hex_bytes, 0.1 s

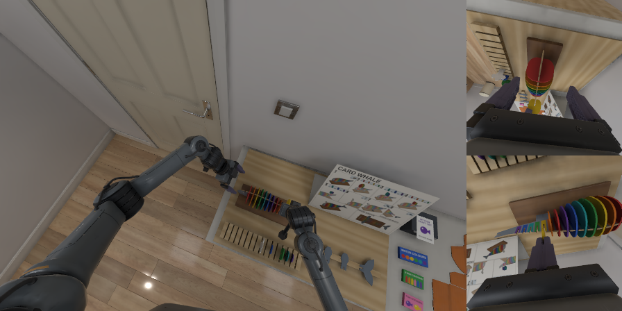R 239 830 96, 10 97 24, -93 0 37, 3. L 19 822 222, 49 85 -21, 38 1 92, 94. Base. Camera 1041, 0 92 39, 100 0 0

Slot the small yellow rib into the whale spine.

81480684F800800800FFF800800800800800800000800800800
